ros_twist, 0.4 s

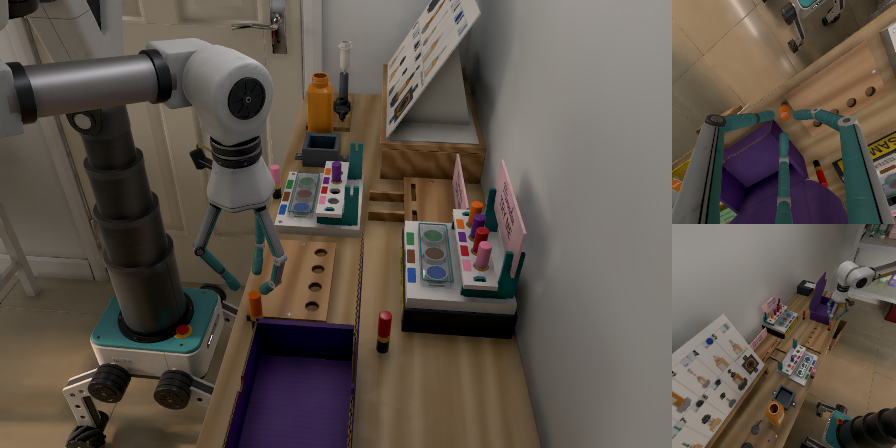R 398 -404 945, 0 0 -100, 90 44 0, 33, tips 0 -23 199, 20 11 199, -20 12 199. Base. Camera 572 -964 1486, -8 79 -61, 99 10 1

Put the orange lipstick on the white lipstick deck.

twist: {linear: {x: 0.002, y: 0.002, z: -0.060}, angular: {x: 0.00, y: 0.00, z: -0.02}}
gripper: {position: 0.033}
thumb: {thumb_x: 0.000, thumb_y: 0.000, thumb_z: 0.000}
index: {index_x: 0.000, index_y: 0.000, index_z: 0.000}
middle: {middle_x: 0.000, middle_y: 0.000, middle_z: 0.000}
cmd_vel: {linear: {x: 0.000, y: 0.000}, angular: {z: 0.000}}
